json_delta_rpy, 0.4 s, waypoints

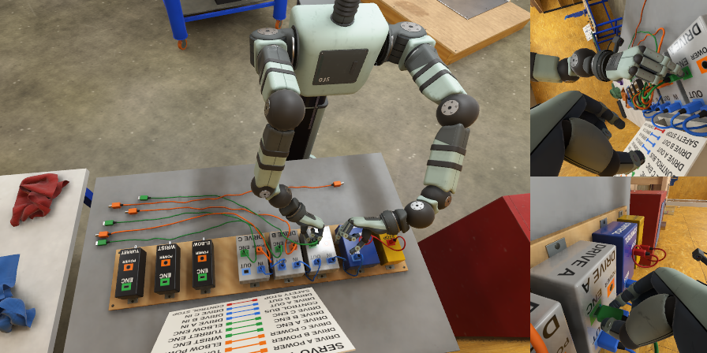R 565 -114 913, 67 3 -75, -2 100 3, 3, tips 10 29 103, 13 53 105, 5 38 53, -8 36 47. L 615 -55 1027, 58 -59 -57, 67 74 -9, 20, tips 12 -17 105, 12 -62 105, 5 -36 62, -8 -34 55. Base. Camera 793 -331 1778, -48 10 -87, 13 99 4

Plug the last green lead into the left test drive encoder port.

{"right": {"position": {"x": -0.5, "y": -13.7, "z": -20.0}, "rotation": {"roll": -0.7, "pitch": 0.6, "yaw": -0.2}, "grip": 0.00, "thumb": {"thumb_x": 7.6, "thumb_y": 32.4, "thumb_z": -18.1}, "index": {"index_x": 8.3, "index_y": -36.2, "index_z": -22.0}, "middle": {"middle_x": 0.0, "middle_y": 0.0, "middle_z": -1.0}, "ring": {"ring_x": 0.0, "ring_y": -0.9, "ring_z": 0.8}}, "left": {"position": {"x": 1.3, "y": -0.2, "z": -0.5}, "rotation": {"roll": 0.1, "pitch": 0.1, "yaw": 0.0}, "grip": 0.24, "thumb": {"thumb_x": -0.1, "thumb_y": -0.1, "thumb_z": 0.0}, "index": {"index_x": -0.1, "index_y": 0.2, "index_z": 0.0}, "middle": {"middle_x": 0.0, "middle_y": -0.4, "middle_z": -0.7}, "ring": {"ring_x": 0.0, "ring_y": 0.0, "ring_z": 0.1}}, "base": {"forward": 0.1, "left": -0.2, "turn_left": -0.1}}
